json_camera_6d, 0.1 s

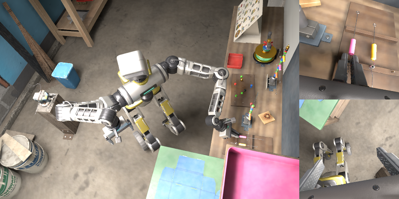R -140 181 1156, 19 51 84, -82 56 -16, 110. L 522 212 1374, 81 44 39, -24 85 -47, 8. Base. Camera 1388, -19 -51 -84
{"right": {"position": [-0.140, 0.181, 1.156], "rotation": [0.546, 0.653, -0.524, -0.816, 0.555, -0.159], "gripper": 0.110}, "left": {"position": [0.522, 0.212, 1.374], "rotation": [0.540, -0.286, -0.791, -0.235, 0.852, -0.468], "gripper": 0.008}, "base": [0.000, 0.000, 0.000]}

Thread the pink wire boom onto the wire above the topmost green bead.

{"right": {"position": [-0.140, 0.181, 1.156], "rotation": [0.546, 0.653, -0.524, -0.816, 0.555, -0.159], "gripper": 0.110}, "left": {"position": [0.521, 0.210, 1.371], "rotation": [0.540, -0.285, -0.792, -0.236, 0.852, -0.468], "gripper": 0.006}, "base": [0.000, 0.000, 0.000]}
